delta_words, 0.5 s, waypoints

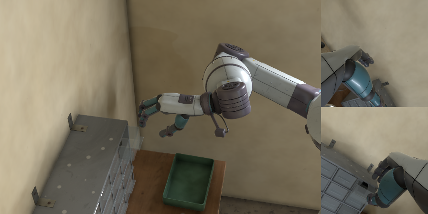R -54 1097 1071, -55 83 11, -81 -56 18, 46, tips 22 25 153, 30 91 154, 6 91 154. L -131 982 613, -46 17 87, 84 -23 48, 119, tips 21 13 152, 30 -130 154, 6 -130 154. Camera 1446, -2 69 72, 100 3 0

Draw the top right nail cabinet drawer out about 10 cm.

R left 37 down 41 away 9 tipaway 0 open 2t500499500i500501500 L right 0
